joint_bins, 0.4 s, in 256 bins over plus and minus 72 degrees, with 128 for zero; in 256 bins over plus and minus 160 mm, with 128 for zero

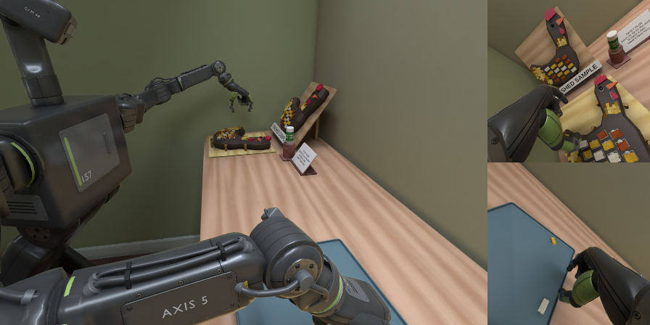R joints 85 46 -87 74 80 -53 12, 640 -264 62, 0 0 -100, 95 31 0, 24, tips 15 20 124, 16 74 125, 6 44 73, -10 40 65, -21 39 59. L joints 70 96 -53 63 94 -72 -19, 357 724 175, -3 0 -100, -96 -26 3, 44, tips 15 -6 120, 15 -88 121, 6 -44 74, -10 -40 66, -21 -39 60. Torso joints 343. Base. Camera 538 -524 461, -13 90 -41, 99 13 -4

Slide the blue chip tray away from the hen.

137 140 132 150 127 115 138 79 126 116 130 126 139 130 128 128 131 129 128 130 128 128 131 128 128 128 128 128 128 128 117 128 128 128 128 128 128 128 128 128 128 128 128 128 128 128 128 128 128 128
